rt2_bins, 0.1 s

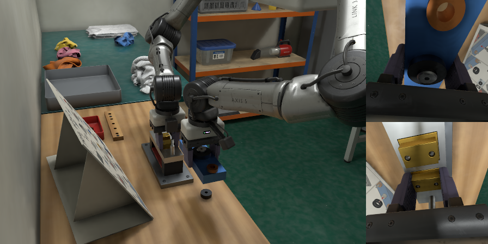R 372 -12 94, 0 0 -100, -99 12 0, 38. L 364 177 148, 0 0 -100, 99 -13 0, 58. Base. Camera 746 820 633, -40 -79 -46, -89 45 2

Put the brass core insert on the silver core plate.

0 128 128 128 128 128 128 104 128 128 128 128 128 128 133 128 128 128
